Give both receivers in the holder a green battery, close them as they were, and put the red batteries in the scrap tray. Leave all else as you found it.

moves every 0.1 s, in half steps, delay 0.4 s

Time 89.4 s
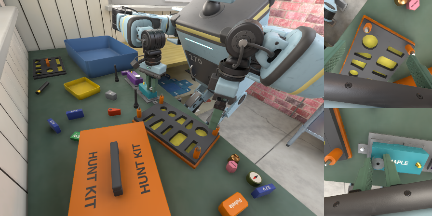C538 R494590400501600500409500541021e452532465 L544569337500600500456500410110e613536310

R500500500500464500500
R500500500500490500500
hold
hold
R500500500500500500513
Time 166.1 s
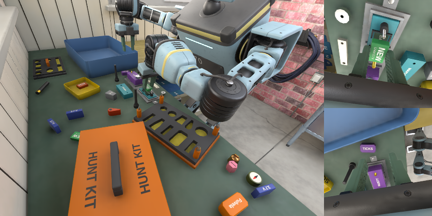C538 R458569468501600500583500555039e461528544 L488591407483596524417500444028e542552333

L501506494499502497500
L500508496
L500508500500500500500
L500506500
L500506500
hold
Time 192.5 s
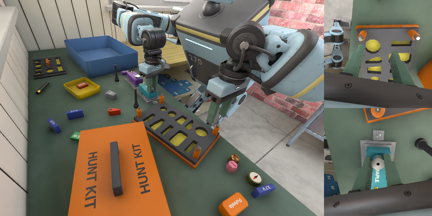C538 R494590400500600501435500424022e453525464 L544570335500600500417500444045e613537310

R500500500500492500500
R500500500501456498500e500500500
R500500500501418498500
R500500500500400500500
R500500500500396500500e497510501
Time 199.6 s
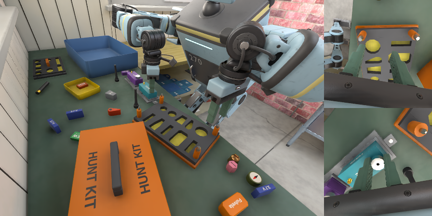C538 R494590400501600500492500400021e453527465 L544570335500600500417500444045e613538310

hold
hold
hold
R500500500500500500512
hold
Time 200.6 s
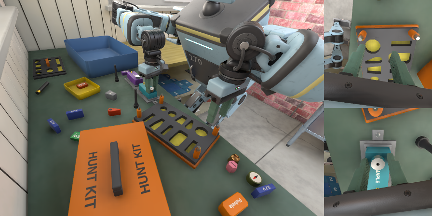C538 R494590400501600500432501427033e453525465 L544570335500600500417500444045e613537310

R500500500502398501500
R500500500500398500500e502502496
R500500500500396500500
R500500500500396500500
R500500500500398500500
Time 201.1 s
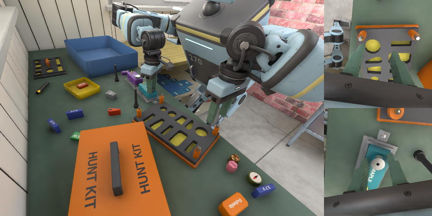C538 R494590400501600500478501402033e453528465 L544570335500600500417500444045e613537310

R500500500500398500500e501504498
R500500500500396500500
R500500500500396500500
R500500500502396501500
R500498500502396501500e502500496
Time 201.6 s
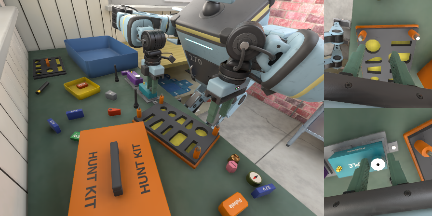C538 R494590400500600500569500427033e453529465 L544570335500600500417500444045e613537310

R500500500500398500500
R500500500500398500500
R500500500500396500500
R500500500500396500500e501502498
R500500500500398500500
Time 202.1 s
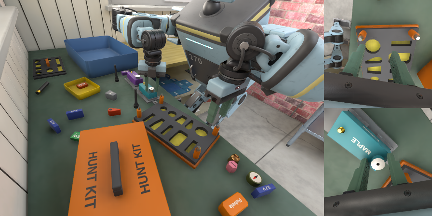C538 R494590400500600501598500518033e453531465 L544570335500600500417500444045e613537310

R500498500500398500500
R500500500500396500500
R500500500500396500500e501502498
R500500500500396500500
R500500500500396500500
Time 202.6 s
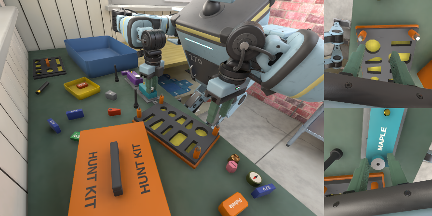C538 R494590400500600500540500592033e452533465 L544570335500600500417500444045e613537310

R500500500500398500500e500502500
R500500500500398500500
R500500500500396500500
R500500500500396500500
R500498500500398500500e500498500
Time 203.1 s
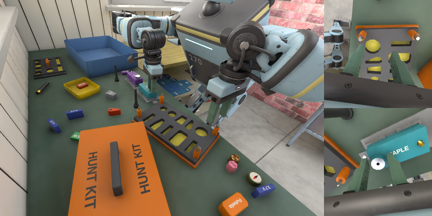C538 R494590400500600500445500584033e452534465 L544570335500600500417500444045e613537310

R500498500500398500500
R500500500500396500500
R500500500500420500500
R500500500500462500500
hold
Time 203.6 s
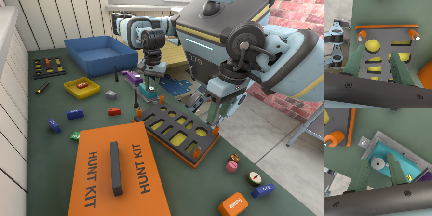C538 R494590400501600500400501501033e452535465 L544570335500600500417500444045e613538310

hold
R500500500500500500467
hold
hold
hold
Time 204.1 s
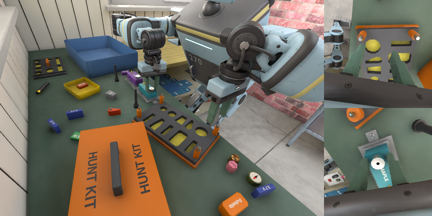C538 R494590400501600500410501456033e452537465 L544570335500600500417500444045e613538310

R500500500500508500500
R500500500500544500500e499494502
R500500500500582500500
R500500500500600500500e499494502
R500500500500604500500
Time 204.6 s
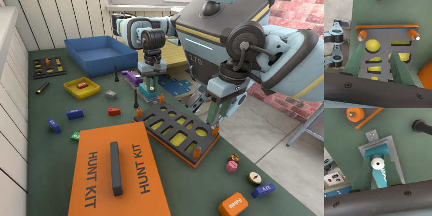C538 R494590400501600500410501456022e452537465 L544570335500600500417500444045e613538310

R500500500500604500500e499494502
R500500500500604500500
R500500500500604500500
R500500500500602500500e500494500
R500500500500602500500
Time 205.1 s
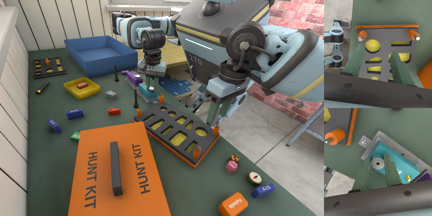C538 R494590400501600500406501535022e452535465 L544570335500600500417500444045e613538310

R500500500500604500500e503490497
R500500500500604500500
R500502500500604500500
R500502500500604500500e501494498
R500500500500602500500
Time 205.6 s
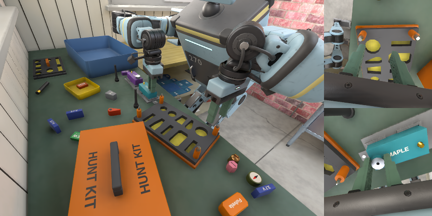C538 R494590400500600500478500597022e452533465 L544570335500600500417500444045e613537310

R500500500500602500500
R500500500500604500500e500494500
R500500500500604500500
R500500500500604500500e503488497
R500500500500604500500
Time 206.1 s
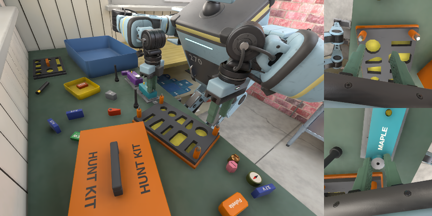C538 R494590400500600500569500572022e452532465 L544570335500600500417500444045e613537310

R500500500500602500500
R500502500500602500500
R500500500500604500500e500492500
R500500500500604500500
R500500500500604500500e503488499
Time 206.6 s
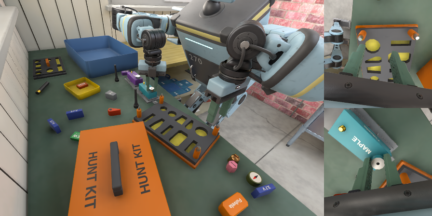C538 R494590400500600500598500482022e453530465 L544570335500600500417500444045e613537310

R500500500500604500500
R500500500500602500500
R500502500500602500500e501488498
R500500500500604500500
R500500500500604500500
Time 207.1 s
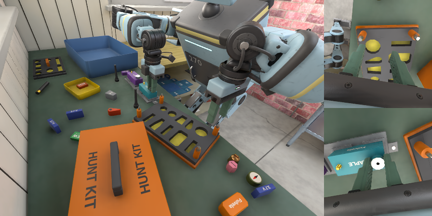C538 R494590400500600501539500408022e453528465 L544569335500600500417500444045e613537310

R500500500500596500500
R500500500500560500500
hold
hold
hold
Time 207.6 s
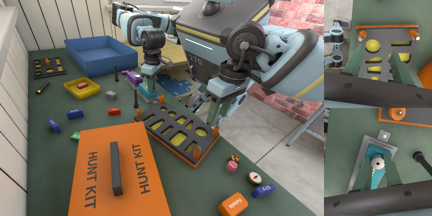C538 R494590400501600501446501416022e453526465 L544570335500600500417500444045e613538310

R500500500500500500511
hold
hold
hold
R500500500500476500500
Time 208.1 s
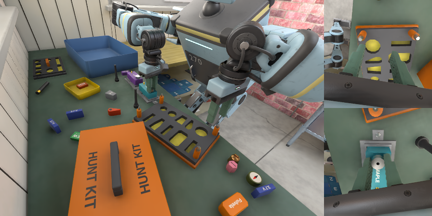C538 R494590400501600500432501427028e453526465 L544570335500600500417500444045e613538310

R500500500500434500500e501502498
R500500500500406500500
R500500500500398500500
R500500500500398500500e498504499
R500500500500398500500
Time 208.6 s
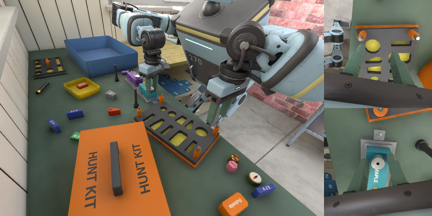C538 R494590400501600501451501413033e453526465 L544570335500600500417500444045e613538310

R500500500502396501500
R500500500500396500500e501506498
R500500500500396500500
R499500502500398500500
R499504502503398499500
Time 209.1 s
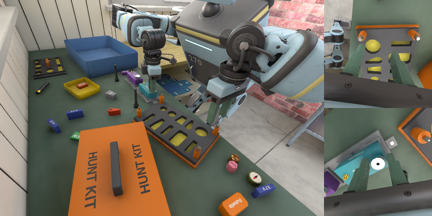C538 R494590400500600501545501411033e453528465 L544570335500600500417500444045e613538310

R498500499500396500500e501502498
R501500498500396500500
R502498501500396500500
R500500500500398500500
R500500500500398500500e501502498
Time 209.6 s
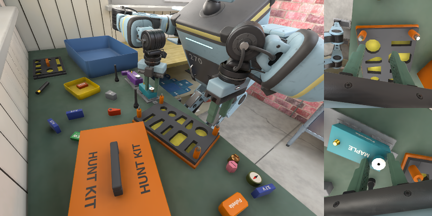C538 R493590400500600501599500488033e453530465 L544570335500600500417500444045e613537310

R500500500500396500500
R500500500500396500500
R500500500500398500500
R500500500500398500500e501502498
R500500500500396500500
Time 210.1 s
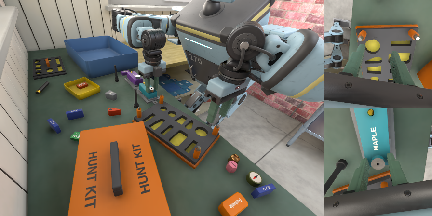C538 R494590400500600500565500576033e452532465 L544570335500600500417500444045e613537310

R500500500500396500500
R500500500500396500500e500502500
R500500500502396501500
R500500500500398500500
R500500500500398500500
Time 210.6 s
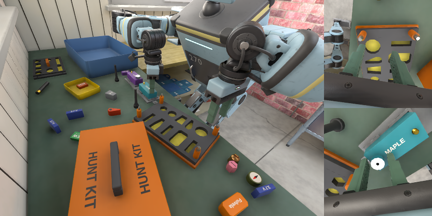C538 R494590400500600500472500596033e452534465 L544570335500600500417500444045e613537310

R500500500500396500500e500500500
R501500498500396500500
R500500500500396500500
R500500500501396498500
R500500500500420500500e500498500
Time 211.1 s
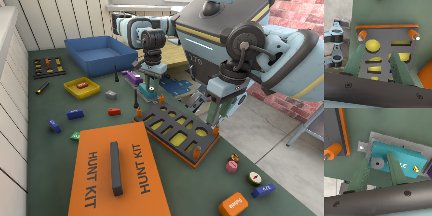C538 R494590400500600500405500530033e452535465 L544570335500600500417500444045e613537310

R500500500500462500500
hold
hold
hold
R500500500500502500467
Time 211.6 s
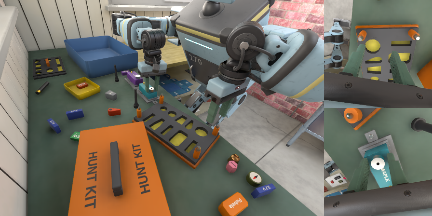C538 R494590400500600500410501456033e452536465 L544570335500600500417500444045e613538310

hold
hold
hold
R500500500500522500500
R500500500500564500500
R500500500500594500500
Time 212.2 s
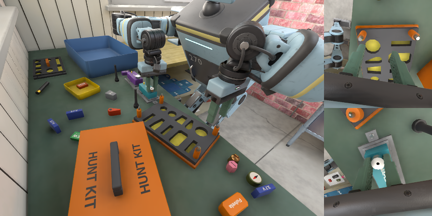C538 R494590400501600501410501456021e452536465 L544570335500600500417500444045e613537310

R500500500500602500500e499496502
R500500500500604500500
R500500500500604500500e499494502
R500500500500604500500
R500500500500604500500e500494500
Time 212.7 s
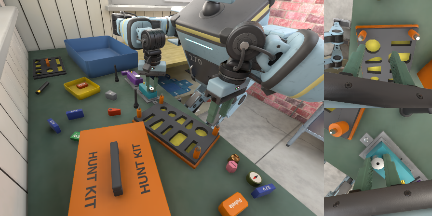C538 R494590400501600500401501516020e452536465 L544570335500600500417500444045e613538310

R500500500500604500500
R500500500502602501500
R500500500502602501500e503488497
R500502500499604502500
R500502500499604502500
